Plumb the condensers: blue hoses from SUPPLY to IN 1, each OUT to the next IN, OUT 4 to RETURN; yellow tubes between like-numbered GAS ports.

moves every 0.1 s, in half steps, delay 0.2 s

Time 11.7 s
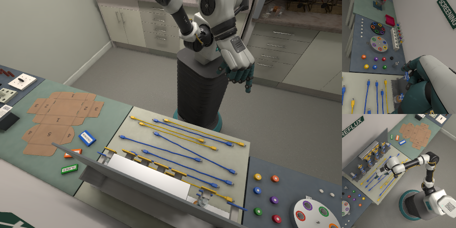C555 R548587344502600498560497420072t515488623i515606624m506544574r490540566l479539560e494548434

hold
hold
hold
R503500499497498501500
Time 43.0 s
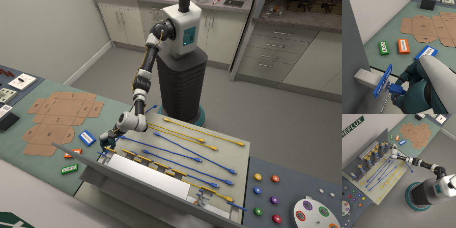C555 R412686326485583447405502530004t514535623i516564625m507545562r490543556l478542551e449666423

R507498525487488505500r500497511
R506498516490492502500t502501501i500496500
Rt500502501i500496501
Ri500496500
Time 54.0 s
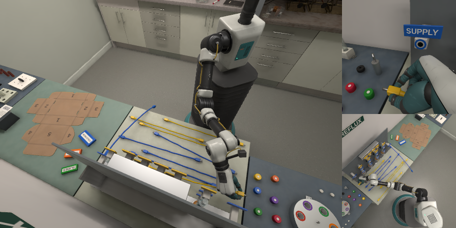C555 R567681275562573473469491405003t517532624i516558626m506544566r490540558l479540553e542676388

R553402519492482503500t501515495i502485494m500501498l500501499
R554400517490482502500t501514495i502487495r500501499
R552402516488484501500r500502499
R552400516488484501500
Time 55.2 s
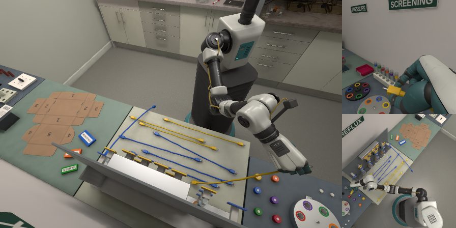C555 R598622284569568478504465406004t517532624i516558625m506545562r490543556l478541551e559657374

hold
R503494503
hold
hold
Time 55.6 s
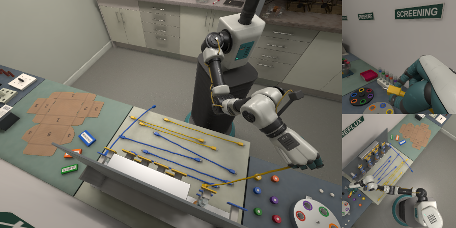C555 R601616286570567477506462408004t517532624i516558625m506545562r490543556l478541551e562654373

hold
B501502497
B503507489
B506514478
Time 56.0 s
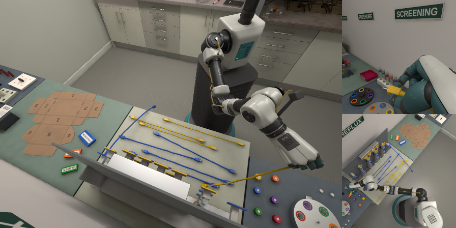C555 R601616286570567477506462408004t517532624i516558625m507545562r490543556l478541551e562654373

B509520468
B513526458
B516532449
R502496501 B518536441
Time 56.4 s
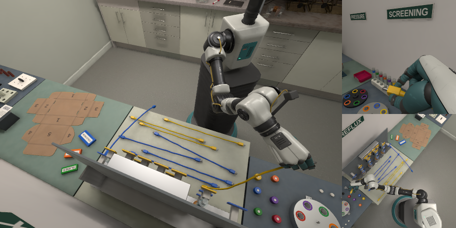C555 R594616285569567472500462408004t517532624i516558625m506545562r490543556l478541551e563654374

Rt502514496 B520540434
B522543429
B524545425
B525547421
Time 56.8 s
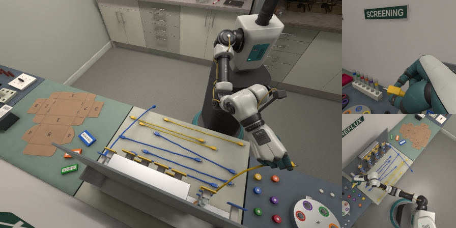C555 R579616285562567460483462409004t517532624i516558625m506545562r490543556l478541551e564654378

B526549419
B525549420
B525548420
B524546423
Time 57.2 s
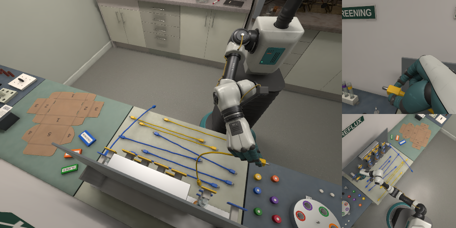C555 R559616289551567446462462416004t518532624i516558625m506545562r490543556l478541551e566654383

B523544427
B521541433
B519537439
B516532447
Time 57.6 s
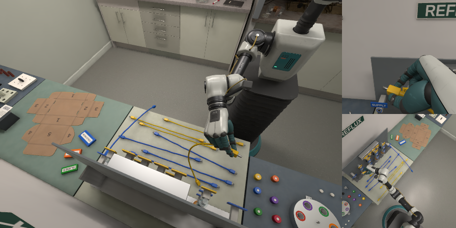C555 R541616297538567436444462427004t518532624i516558625m506545562r490543556l478541551e569654387

B513527456
B510521466
B507516474
B504508486
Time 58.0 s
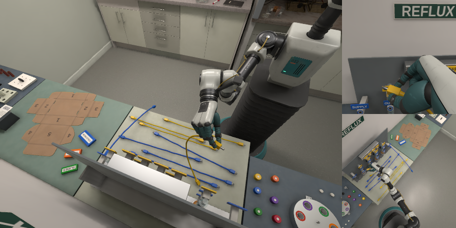C555 R531616304528567431434462436004t518532624i516558625m506545562r490543556l478541551e572654390

hold
Rt500514496
hold
hold
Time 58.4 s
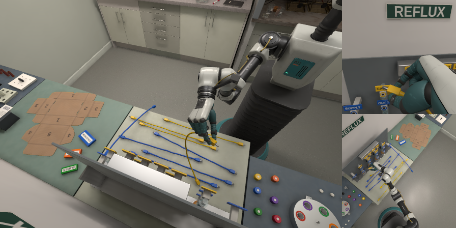C555 R528616306525567430431462438004t518532624i516558625m507545562r490543556l478541551e573654390

hold
hold
hold
hold
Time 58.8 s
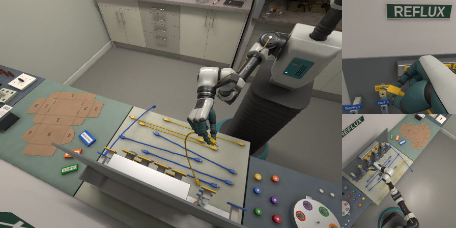C555 R528616306525567430431462438004t518532624i516558625m506545562r490543556l478541551e573654390

R499482508501494503500
R495464515501486507500
R484444530501480512500t500515495i503486495
R474434545501474513500t499514495i502487495
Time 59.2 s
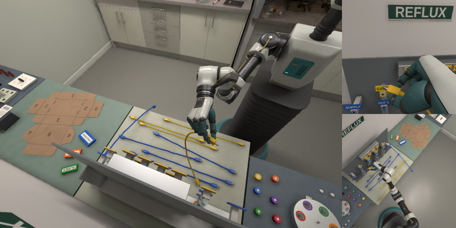C555 R528614307527568431434461436004t518532624i516558625m506545562r490543556l478541551e572653390

R461434564499476513500t499515495i502486495
R453444577499480513500t500515495
R449458587499484513500t500514496i502487496
R452472590499486513500i502487495
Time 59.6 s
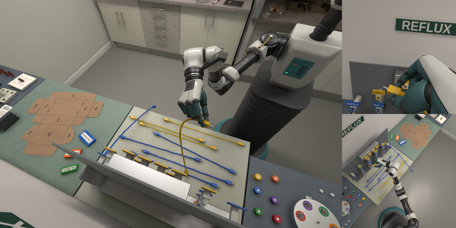C555 R521602318531571436449456426004t518533624i516558625m507545562r490543556l478541551e561642397

R457488593501490512500
R462500597506494511500
R471516596510498511500
R479528598515500511500
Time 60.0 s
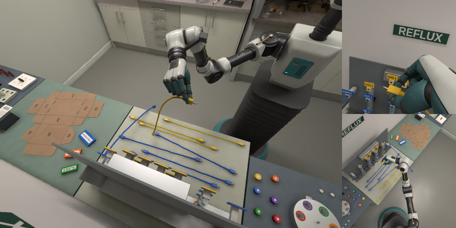C555 R510598337530574440460452422004t518533624i516558625m507545562r490543556l478541551e551635412

R492538593521504512500t500515495i502485495
R508546586526506511500t500518493i503482493
R539552565528508510500t501521492i504479492
R567554541527508508500t501524491i504476490
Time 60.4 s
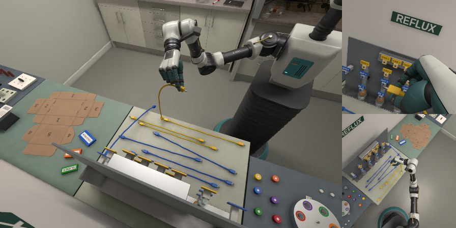C555 R505606358523583449463459417004t518533624i516558625m507545562r490543556l478541551e546636430

R586550507521504503500t502526489i504473487
R595544483514500498500t503529487i501471484
R594542465508498492500i503471485
R590542459502496490500
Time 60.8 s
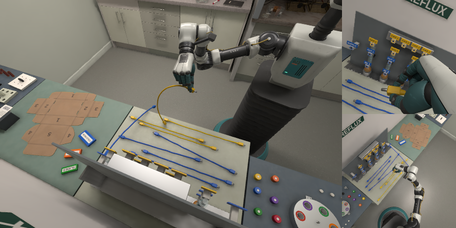C555 R519618365517591463460472412003t516533624i518558626m506545562r490543556l478541551e547643447

R586548459501492487500t504529487i505472486
R582554462501492487500
R577564464501494487500t504526489i505475488
R572572466503494488500t502518494i503482493l500501499
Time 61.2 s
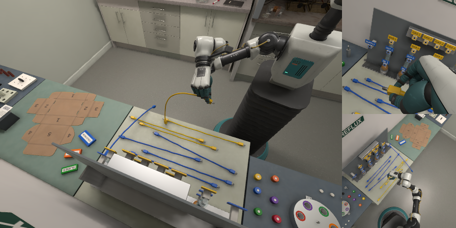C555 R538629357526590466462477410003t517534624i516558625m506545562r490543556l478541551e550652444

R566580470506494487500t501513496i502487495
R560584474507496488500
R554588478507498490500
R550590481507498490500l500500501
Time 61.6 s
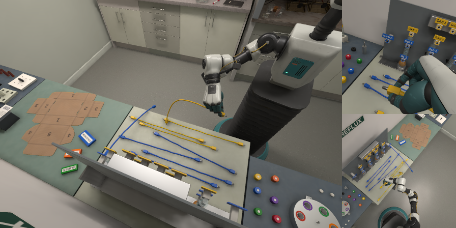C555 R553646350535589470463483408004t518533624i516558625m506545562r490543556l478542550e559667437

R547594483507500490500
R543596486509500491500
R543598486509500491500
R541598485506502492500
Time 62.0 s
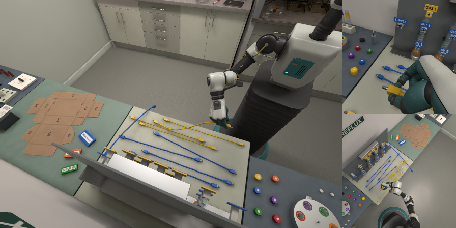C555 R563666346543587474463491408004t518533624i516558625m507545562r490543556l478542551e575682432

R540596485503502493500
R539596482503502493500
R534594482503502493500
R528588486
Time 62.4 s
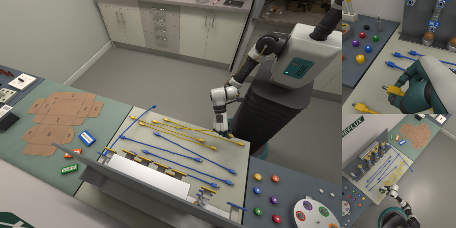C555 R572688343548585477462497408004t518533624i516558625m506545562r490543556l478542551e594693430

R518572495501500498500
R507552499t500515495i503485495
R502534501t500514495i502487495
R502520501
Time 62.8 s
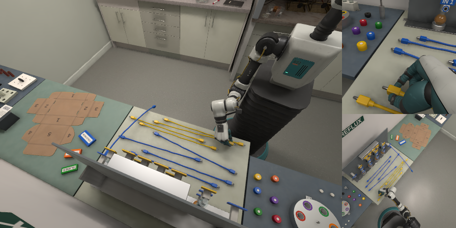C555 R577705341551583478461500408004t518533624i516558625m506545562r490543556l478542551e607698430

R502508501t500513496
hold
hold
R503492499t500510497i502490497
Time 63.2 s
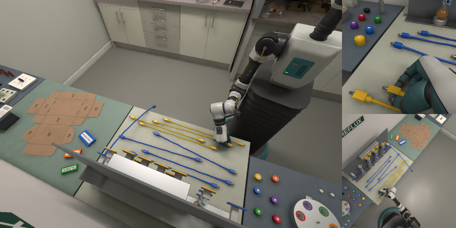C555 R576710341551583478461500408004t518533624i516558625m507545562r490543556l478542551e609699431

R503484499t500504499i500497499
R501462498t500499500i500501500
R496444498500502500500t500497500i499503500
R468448499501512498500t500495500i499504500
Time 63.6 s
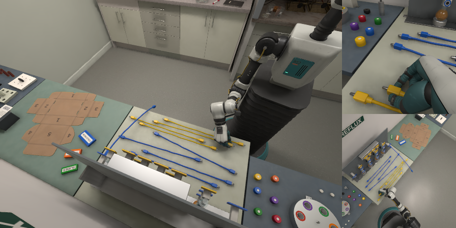C555 R576708341551583478461500408005t518532624i516559626m507545562r490543556l478542551e608698431

R434464501501522498500t499493500i500508500m500499505r500498504l501498503
R416480502500526496500t498496500i500506500m500499504r500499503l501497504
R420492502498526495500m500499508r500498507l500499503
R443496501499520497500m500500505r500499504l501498503
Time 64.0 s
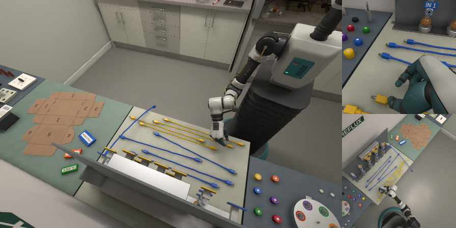C555 R566699340549583473451500413014t517526624i515566626m507544565r490542558l478541553e600696431

R470496500498512499500m500501504r500500504l501498503
R489496500m500500502r500500502l501499503
Rm500500502r500500502
Rm500500502r500500502l500500501
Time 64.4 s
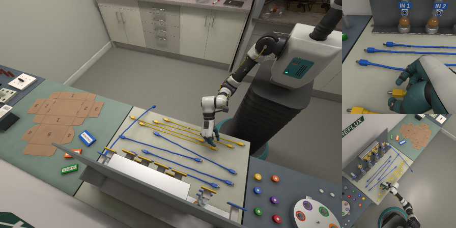C555 R555699340548581466441501419016t516525624i515568626m507544571r490541563l479538557e592693434

Rm500500502r500500502l500500501
Rr500499501l500500501
B499497503
B498491508
B497485514
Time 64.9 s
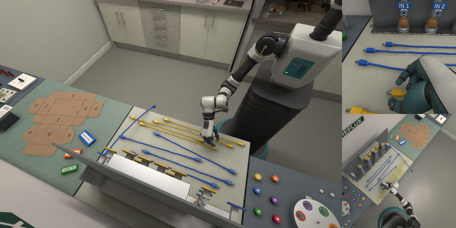C555 R555699340548581466441501419015t516525624i515568626m507544574r490540566l478539559e591693435

B496479520
B494473526
B493468530
B493464534
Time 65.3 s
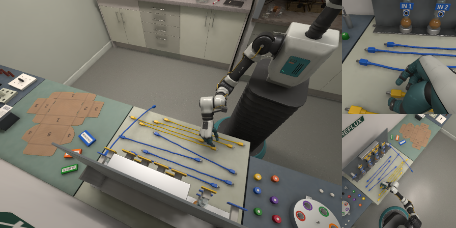C555 R554699340549581468445501416015t516525624i515568626m507544574r490540566l478539559e587693436

B493459538
B492455542
B491453544
B491452546
